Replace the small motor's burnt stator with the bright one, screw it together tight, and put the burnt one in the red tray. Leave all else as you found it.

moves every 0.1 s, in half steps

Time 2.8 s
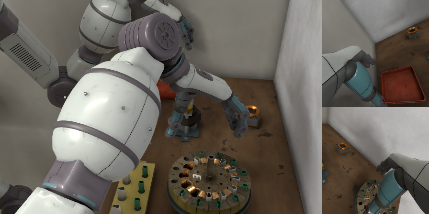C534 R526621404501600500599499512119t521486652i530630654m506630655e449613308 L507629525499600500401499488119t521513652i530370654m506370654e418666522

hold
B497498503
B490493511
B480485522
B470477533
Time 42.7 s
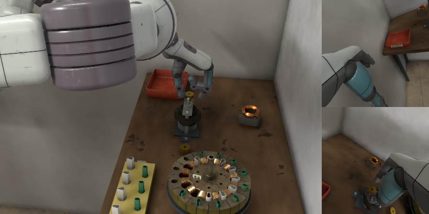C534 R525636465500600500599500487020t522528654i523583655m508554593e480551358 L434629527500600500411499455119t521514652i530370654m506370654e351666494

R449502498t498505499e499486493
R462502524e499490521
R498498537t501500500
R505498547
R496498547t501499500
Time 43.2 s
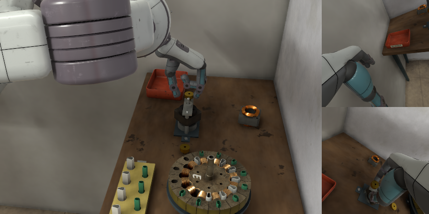C534 R520636469500600500599500486018t521533653i523588655m508554593e480550362 L434629527499600500411499455119t521514652i530370654m506370654e352666494

R522500527i500495499
R555500501i500496499
R539498477i500499500
R500500463
R492500456i500501500
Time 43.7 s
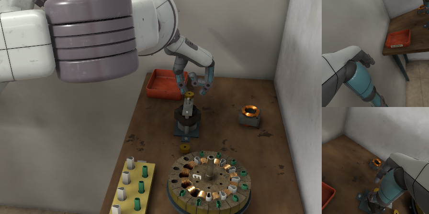C534 R525636469500600500599500487018t524531653i523583655m508554593e480550363 L434630527499600500411499455119t521514652i530370654m506370654e351666494

R502500455t497502500
R478500473
R448500496t498506499
R462500522t500502499
R500498537
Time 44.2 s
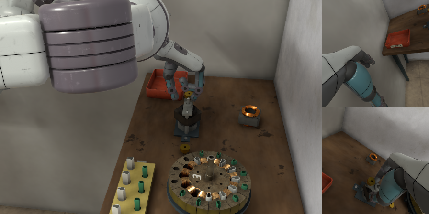C534 R519636464501600500599499486017t521533653i522586655m508554593e480550358 L434629526499600500411499455119t521514652i530370654m506370654e352666494

R505500547t501499500
R496500547i500496500
R522500527i500495500
R555500501i500495500
R539500477i500499500
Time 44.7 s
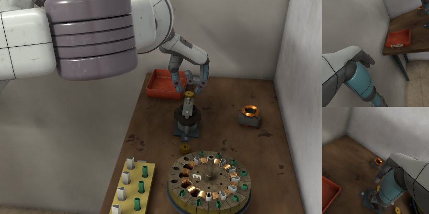C534 R523636473500600499599500487016t521532653i523584655m508554593e480551366 L434630527499600500411499455119t521514652i530370654m506370654e352666494

R501500465i500501500
R492498456e501488456
R501498453t497502500
R477500472t497504500
R449502498t498506500
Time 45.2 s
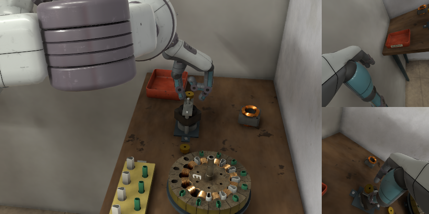C534 R524636463500600500599500486018t521531654i523584655m508554593e480550357 L434629527500600500411499455119t521514652i530370654m506370654e352666494

R463500523t500502500
R499498538
R505498547
R496500547t501499500i501496499
R522500527t500499500i500495499
